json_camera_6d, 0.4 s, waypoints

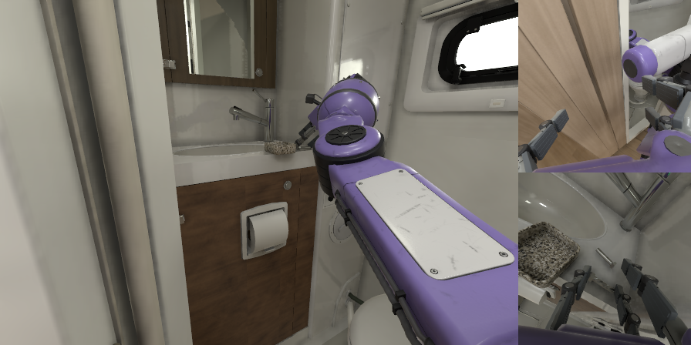R 157 -114 784, -40 41 82, 70 -44 56, 52. L -260 21 -87, 34 22 91, 92 10 -37, 128. Camera 129, 0 -96 -26
{"right": {"position": [0.157, -0.114, 0.784], "rotation": [-0.592, -0.797, 0.118, 0.702, -0.439, 0.561], "gripper": 0.052}, "left": {"position": [-0.260, 0.021, -0.087], "rotation": [0.172, -0.971, 0.168, 0.924, 0.099, -0.370], "gripper": 0.128}}

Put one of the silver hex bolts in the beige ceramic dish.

{"right": {"position": [0.150, -0.139, 0.774], "rotation": [-0.521, -0.830, 0.199, 0.780, -0.369, 0.504], "gripper": 0.049}, "left": {"position": [-0.260, 0.021, -0.087], "rotation": [0.172, -0.971, 0.169, 0.924, 0.099, -0.370], "gripper": 0.128}}
